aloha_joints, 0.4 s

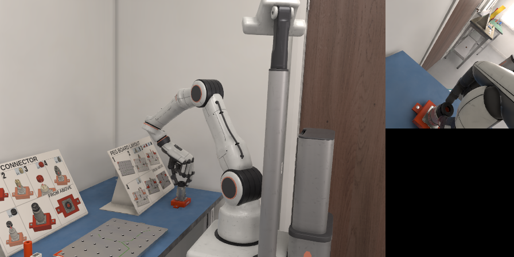R joints 32 28 91 -59 109 112, 426 -350 106, 0 -2 -100, -99 -15 0, 13, tips 21 41 176, 22 90 178, 10 62 92, -14 58 82, -30 59 74. Torso joints 505. Base. Camera -217 1196 614, 36 -92 -15, -93 -36 3
[0.551, 0.497, 1.594, -1.024, 1.901, 1.954, 0.10, 0.021, 0.041, 0.176, 0.022, 0.090, 0.178, 0.010, 0.062, 0.092, -0.014, 0.058, 0.082, -0.030, 0.059, 0.074, 0.505, 0.000, 0.000, 0.000]

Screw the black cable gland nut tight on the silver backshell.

[0.697, 0.651, 1.355, -0.840, 2.226, 2.291, 0.00, 0.023, 0.062, 0.170, 0.025, 0.070, 0.172, 0.010, 0.065, 0.089, -0.015, 0.061, 0.079, -0.030, 0.059, 0.072, 0.505, 0.000, 0.000, 0.000]
